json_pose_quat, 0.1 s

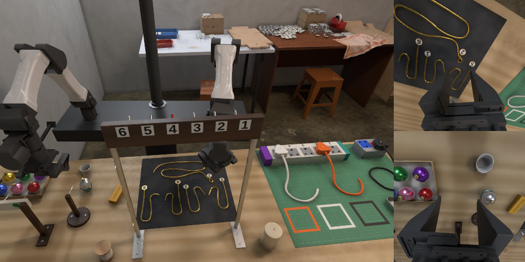R 400 -300 99, -1 0 -100, -1 100 0, 75. L 370 238 96, -3 0 -100, -56 83 2, 42. Camera 979 185 734, -78 1 -63, 1 100 1
{"right": {"position": [0.400, -0.300, 0.099], "rotation": [0.006, 0.003, -1.000, 0.000], "gripper": 0.075}, "left": {"position": [0.370, 0.238, 0.096], "rotation": [0.014, 0.291, -0.957, -0.006], "gripper": 0.042}}

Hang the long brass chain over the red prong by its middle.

{"left": {"position": [0.363, 0.223, 0.093], "rotation": [0.014, 0.358, -0.934, -0.008], "gripper": 0.037}}
